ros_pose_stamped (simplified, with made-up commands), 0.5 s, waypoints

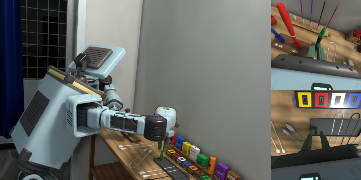R 496 -340 83, 1 0 -100, 10 -99 0, 28. L 518 -35 78, 83 4 -56, 4 -100 -1, 9. Base. Camera -399 -1254 678, 58 79 -21, 82 -57 9
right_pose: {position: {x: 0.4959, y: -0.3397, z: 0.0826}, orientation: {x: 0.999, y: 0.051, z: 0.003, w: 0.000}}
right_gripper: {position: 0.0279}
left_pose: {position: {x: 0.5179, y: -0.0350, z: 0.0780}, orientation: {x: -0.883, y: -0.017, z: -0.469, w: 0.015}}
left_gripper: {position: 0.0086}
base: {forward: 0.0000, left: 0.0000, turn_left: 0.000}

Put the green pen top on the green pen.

right_pose: {position: {x: 0.4962, y: -0.3398, z: 0.0470}, orientation: {x: 0.999, y: 0.051, z: 0.002, w: 0.000}}
left_pose: {position: {x: 0.5187, y: -0.0343, z: 0.0760}, orientation: {x: -0.883, y: -0.017, z: -0.468, w: 0.017}}
left_gripper: {position: 0.0000}
base: {forward: 0.0000, left: 0.0001, turn_left: 0.000}
